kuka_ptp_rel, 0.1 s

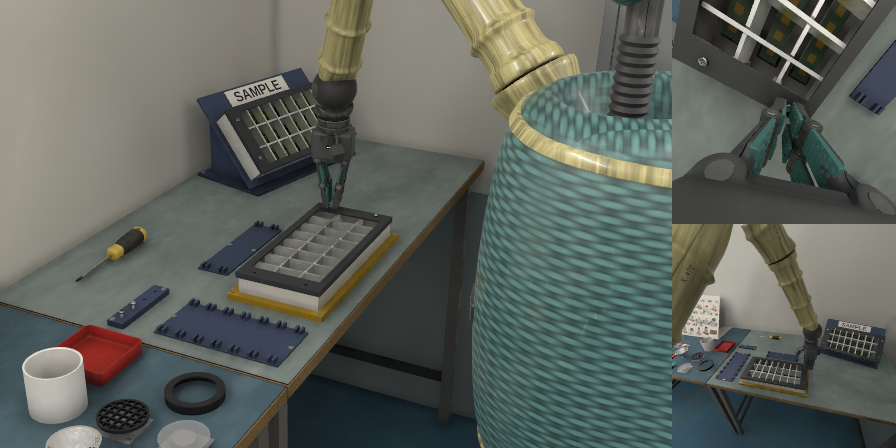R joints 143 20 -40 113 22 -27 27, 516 -652 71, 1 -3 -100, 100 1 1, 8. Torso joints 592. Base. Camera 185 1008 790, 17 -89 -42, -98 -20 2

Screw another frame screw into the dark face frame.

PTP_REL {A1 -1.63, A2 -1.93, A3 -1.49, A4 0.31, A5 5.11, A6 -1.67, A7 8.43}
GRIP(0.0)
